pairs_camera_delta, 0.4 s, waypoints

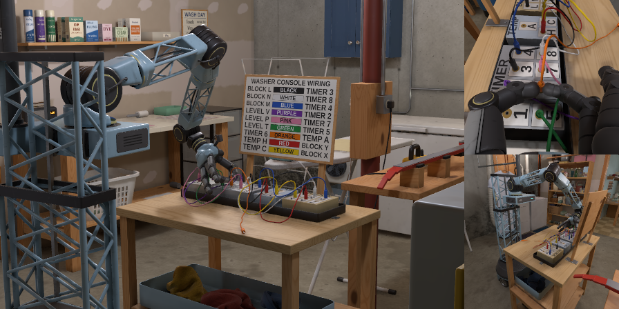R -7 97 2624, 62 68 -39, -64 15 -75, 3, tips 0 -15 159, 30 101 173, 0 11 162, -30 101 173. Base. Camera 607, -1 -99 -16

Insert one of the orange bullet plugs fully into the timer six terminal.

position x=+4 y=-15 z=-6 rotation rx=-0.1 ry=+0.1 rz=+0.1 grip=+13 thumb thumb_x=+0 thumb_y=-5 thumb_z=-1 index index_x=+0 index_y=+23 index_z=-17 middle middle_x=+0 middle_y=+7 middle_z=-4 ring ring_x=+0 ring_y=+23 ring_z=-16 | base forward=+0 left=+0 turn_left=+0.0
